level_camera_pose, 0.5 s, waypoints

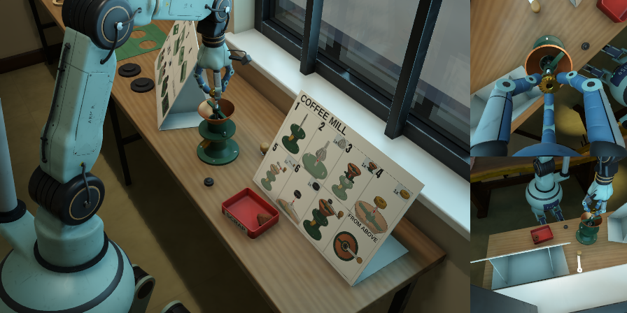R -58 760 1109, 0 100 0, -77 0 -64, 29, tips 0 -21 146, 21 12 146, -20 12 146. Camera 988, 0 67 74, 100 1 0
R486690527500600500423500436029t500500500i500500500m500500500

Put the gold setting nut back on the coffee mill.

R486697527500600501423501436014t500516493i480488489m519488490
